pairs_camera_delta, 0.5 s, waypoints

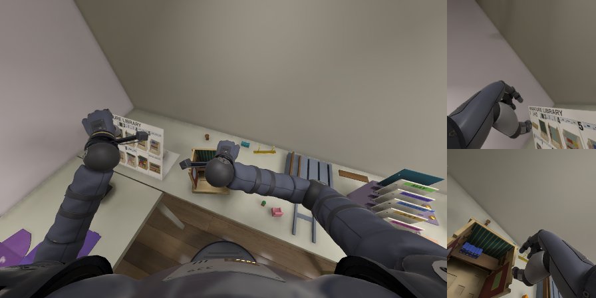R 6 35 588, 9 38 92, 13 -92 37, 20, tips 15 22 124, 15 71 125, 6 43 74, -10 40 66, -21 39 60. L -396 -90 542, -35 -5 93, 35 92 18, 28, tips 14 -18 124, 15 -76 126, 6 -44 74, -10 -40 66, -21 -39 60. Base. Head 0 52. Camera 723, 0 -62 -79

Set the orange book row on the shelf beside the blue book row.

R: position x=+136 y=+34 z=+37 rotation rx=-2.7 ry=+11.0 rz=+7.9 grip=+1 thumb thumb_x=+0 thumb_y=+0 thumb_z=+0 index index_x=-1 index_y=+0 index_z=-1 middle middle_x=+0 middle_y=+0 middle_z=+0 ring ring_x=+0 ring_y=+0 ring_z=+0 little little_x=+0 little_y=+0 little_z=+0 | L: position x=+0 y=+0 z=+0 grip=-1 thumb thumb_x=+0 thumb_y=+0 thumb_z=+0 index index_x=+0 index_y=+0 index_z=+0 middle middle_x=+0 middle_y=+0 middle_z=+0 ring ring_x=+0 ring_y=+0 ring_z=+0 little little_x=+0 little_y=+0 little_z=+0 | base forward=+0 left=+0 turn_left=+0.0
